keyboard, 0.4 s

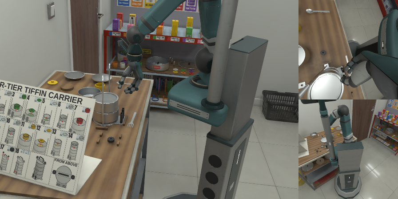R -74 566 1233, -56 79 -26, 71 61 34, 21, tips 15 29 124, 21 65 125, 4 65 125. Base. Camera 1620, 3 45 90, 100 -6 0

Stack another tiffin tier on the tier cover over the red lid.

> a36 r56 w19 q15 j1 z70 thumb 0 -40 -2 index 0 41 -2 middle 0 38 -1
